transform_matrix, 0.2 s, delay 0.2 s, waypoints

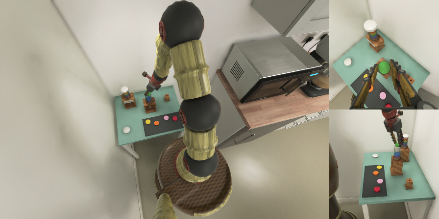R 612 -24 259, 37 21 -91, 51 -86 1, 37. Camera 36 159 1082, 41 -23 -88, -49 -87 0
matrix: 0.777 0.511 0.367 0.612 0.465 -0.860 0.213 -0.024 0.424 0.005 -0.906 0.259; gripper: 0.037

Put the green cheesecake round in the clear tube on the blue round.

matrix: 0.772 0.517 0.369 0.612 0.470 -0.856 0.215 -0.024 0.427 0.008 -0.904 0.251; gripper: 0.053
